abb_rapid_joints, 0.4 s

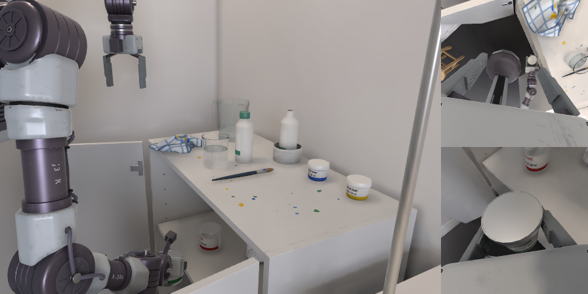R joints -17 4 11 79 -24 -6 -5, 419 -225 525, 80 21 -56, 25 -97 0, 75. L joints 119 -8 -111 60 -84 37 154, 557 -32 1032, 0 0 -100, 0 -100 0, 104. Torso joints 664. Camera -360 -640 1176, 90 30 -31, 32 -95 0
T_ROB_R: MoveAbsJ [-17.5,4.2,11.1,79.0,-24.0,-6.2,-5.0], vmax, fine, tool0;
T_ROB_R: g_MoveTo 75.0;
T_ROB_L: MoveAbsJ [118.8,-7.9,-111.2,59.8,-83.7,36.9,154.3], vmax, fine, tool0;
T_ROB_L: g_MoveTo 104.0;
Set_torso [664.2];

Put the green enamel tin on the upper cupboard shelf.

T_ROB_R: MoveAbsJ [-11.0,4.6,14.7,70.6,-19.5,-4.5,-3.0], vmax, fine, tool0;
T_ROB_R: g_MoveTo 65.8;
T_ROB_L: MoveAbsJ [118.7,-7.9,-111.1,59.9,-83.6,36.8,154.4], vmax, fine, tool0;
